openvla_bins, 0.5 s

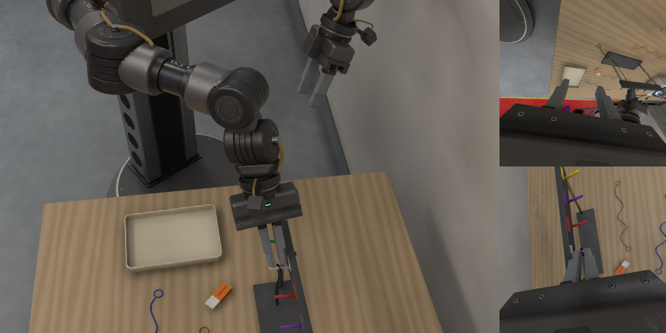R 45 155 1059, 20 93 31, -97 23 -5, 8. L 115 -139 1196, -33 83 45, 27 54 -80, 50. Camera 1123, 0 -65 -76

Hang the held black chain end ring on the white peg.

112 101 117 128 128 128 21 128 128 128 128 128 128 117
